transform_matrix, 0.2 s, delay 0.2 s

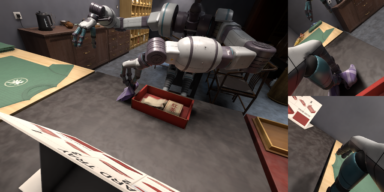R 594 -573 1033, 25 0 -97, 97 2 25, 119, tips 22 -14 152, 30 129 154, 6 130 155. L 703 -201 920, -1 -13 -99, 17 98 -13, 0, tips 20 -44 153, 30 -61 154, 7 -60 153. Base. Camera 1273 85 1271, -78 -27 -56, -38 92 10
right matrix: -0.022 0.967 0.253 0.594 1.000 0.023 0.001 -0.573 -0.004 0.253 -0.967 1.033; gripper: 0.119; thumb: 0.022 -0.014 0.152; index: 0.030 0.129 0.154; middle: 0.006 0.130 0.155
left matrix: -0.985 0.171 -0.015 0.703 0.171 0.977 -0.128 -0.201 -0.007 -0.128 -0.992 0.920; gripper: 0.000; thumb: 0.020 -0.044 0.153; index: 0.030 -0.061 0.154; middle: 0.007 -0.060 0.153
base: 0.000 0.000 0.000

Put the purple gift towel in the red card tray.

right matrix: -0.024 0.967 0.254 0.594 1.000 0.025 0.000 -0.573 -0.006 0.254 -0.967 1.033; index: 0.030 0.130 0.154
left matrix: -0.982 0.185 -0.028 0.699 0.187 0.968 -0.167 -0.156 -0.004 -0.169 -0.986 0.919; thumb: 0.024 -0.067 0.145; index: 0.029 -0.047 0.149; middle: 0.006 -0.057 0.151
